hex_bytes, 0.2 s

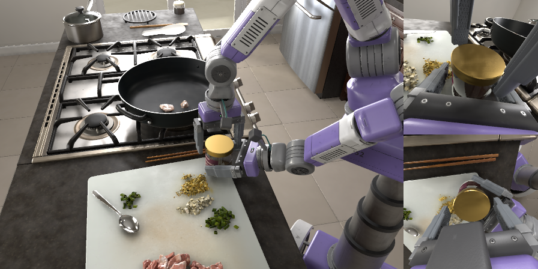R 38 582 665, 0 100 0, 96 0 30, 94. L 32 638 667, -91 29 31, 32 0 95, 90. Camera 691, -1 64 77, 100 1 0

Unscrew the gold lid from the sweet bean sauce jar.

7FE8057FB8188088016CF7FC800802800800800782
